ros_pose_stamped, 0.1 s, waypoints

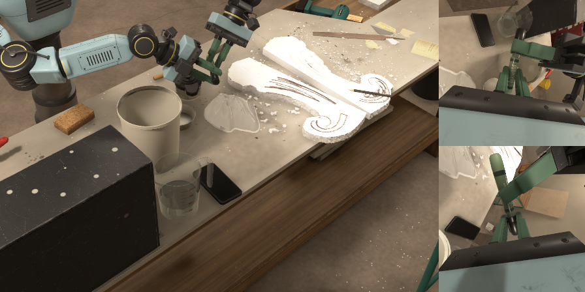R 600 177 1042, 51 67 -54, 23 50 83, 19. L 559 209 1043, 11 -67 -74, -50 -68 54, 15. Camera 1531 -655 1975, -53 49 -69, 67 75 1
right_pose: {position: {x: 0.6003, y: 0.1766, z: 1.0421}, orientation: {x: 0.227, y: 0.848, z: 0.443, w: 0.179}}
right_gripper: {position: 0.0188}
left_pose: {position: {x: 0.5590, y: 0.2091, z: 1.0428}, orientation: {x: 0.905, y: -0.226, z: 0.144, w: 0.332}}
left_gripper: {position: 0.0150}

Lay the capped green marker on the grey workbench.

right_pose: {position: {x: 0.5894, y: 0.1839, z: 1.0406}, orientation: {x: 0.224, y: 0.850, z: 0.444, w: 0.176}}
right_gripper: {position: 0.0004}
left_pose: {position: {x: 0.5597, y: 0.2087, z: 1.0426}, orientation: {x: 0.904, y: -0.224, z: 0.148, w: 0.332}}
left_gripper: {position: 0.0000}
